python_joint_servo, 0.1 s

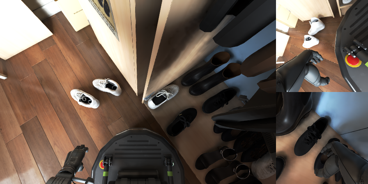R joints 9 45 7 74 42 -58 40, 336 -550 125, -31 36 -88, 49 -73 -48, 59, tips 15 10 124, 21 84 126, 4 84 125, -13 85 122, -27 87 109. L joints -40 12 4 122 -1 -34 8, 113 287 170, -33 12 -94, -94 1 33, 63, tips 15 -8 124, 21 -86 125, 4 -86 125, -13 -86 122, -27 -88 110. Torso joints 6. Base. Head 0 46. Camera 312 -1 869, 23 0 -97, 0 -100 0
right.servo_j([0.161, 0.777, 0.130, 1.294, 0.738, -1.021, 0.697])
right.gripper.move(0.059)
right.move_thumb(0.015, 0.010, 0.124)
right.move_index(0.021, 0.084, 0.126)
right.move_middle(0.004, 0.084, 0.125)
right.move_ring(-0.013, 0.085, 0.122)
right.move_little(-0.027, 0.087, 0.109)
left.servo_j([-0.705, 0.209, 0.069, 2.130, -0.022, -0.599, 0.146])
left.gripper.move(0.063)
left.move_thumb(0.015, -0.008, 0.124)
left.move_index(0.021, -0.086, 0.125)
left.move_middle(0.004, -0.086, 0.125)
left.move_ring(-0.013, -0.086, 0.122)
left.move_little(-0.027, -0.088, 0.110)
torso.move(0.006)
base.move(0.000, 0.000, 0.000)
head.move(-0.002, 0.804)

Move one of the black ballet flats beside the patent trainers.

right.servo_j([0.174, 0.752, 0.155, 1.295, 0.665, -1.073, 0.859])
right.gripper.move(0.060)
right.move_thumb(0.015, 0.009, 0.124)
left.move_middle(0.004, -0.085, 0.125)
left.move_little(-0.028, -0.090, 0.109)
